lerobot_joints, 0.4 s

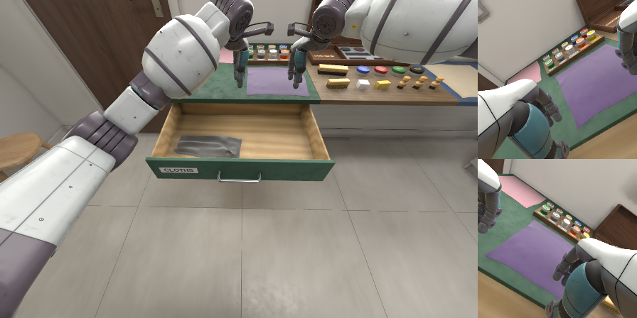R joints 134 44 -100 91 -112 63 -126, 905 -199 885, -2 1 -100, 100 0 -2, 40, tips 21 28 153, 30 88 155, 6 88 155. L joints 102 17 -50 85 34 -94 45, 909 7 884, -3 0 -100, -100 0 3, 40, tips 22 -28 153, 30 -88 154, 6 -88 155. Torso joints 283. Base. Camera 252 1 1224, 62 1 -79, 2 -100 0
{"right_j1.pos": 134.3, "right_j2.pos": 43.7, "right_j3.pos": -99.7, "right_j4.pos": 90.9, "right_j5.pos": -112.2, "right_j6.pos": 62.6, "right_j7.pos": -125.6, "right_grip.pos": 33, "right_thumb_x.pos": 21.1, "right_thumb_y.pos": 27.6, "right_thumb_z.pos": 153.4, "right_index_x.pos": 30.1, "right_index_y.pos": 87.8, "right_index_z.pos": 154.5, "right_middle_x.pos": 6.0, "right_middle_y.pos": 87.9, "right_middle_z.pos": 154.6, "left_j1.pos": 102.0, "left_j2.pos": 17.3, "left_j3.pos": -49.9, "left_j4.pos": 85.4, "left_j5.pos": 33.9, "left_j6.pos": -93.8, "left_j7.pos": 44.9, "left_grip.pos": 33, "left_thumb_x.pos": 21.6, "left_thumb_y.pos": -27.8, "left_thumb_z.pos": 153.4, "left_index_x.pos": 29.8, "left_index_y.pos": -88.0, "left_index_z.pos": 154.4, "left_middle_x.pos": 6.0, "left_middle_y.pos": -88.1, "left_middle_z.pos": 154.6, "t1.pos": 282.5, "forward.pos": 0.0, "left.pos": 0.0, "turn_left.pos": 0.0}

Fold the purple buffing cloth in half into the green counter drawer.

{"right_j1.pos": 131.6, "right_j2.pos": 42.7, "right_j3.pos": -99.1, "right_j4.pos": 81.5, "right_j5.pos": -111.0, "right_j6.pos": 57.9, "right_j7.pos": -132.7, "right_grip.pos": 34, "right_thumb_x.pos": 21.2, "right_thumb_y.pos": 27.2, "right_thumb_z.pos": 153.4, "right_index_x.pos": 30.0, "right_index_y.pos": 88.1, "right_index_z.pos": 154.6, "right_middle_x.pos": 6.0, "right_middle_y.pos": 88.1, "right_middle_z.pos": 154.7, "left_j1.pos": 103.9, "left_j2.pos": 10.6, "left_j3.pos": -51.4, "left_j4.pos": 73.3, "left_j5.pos": 31.0, "left_j6.pos": -87.6, "left_j7.pos": 43.2, "left_grip.pos": 34, "left_thumb_x.pos": 21.7, "left_thumb_y.pos": -27.5, "left_thumb_z.pos": 153.5, "left_index_x.pos": 29.8, "left_index_y.pos": -88.0, "left_index_z.pos": 154.4, "left_middle_x.pos": 6.0, "left_middle_y.pos": -88.4, "left_middle_z.pos": 154.2, "t1.pos": 282.5, "forward.pos": 0.1, "left.pos": 0.0, "turn_left.pos": 0.0}
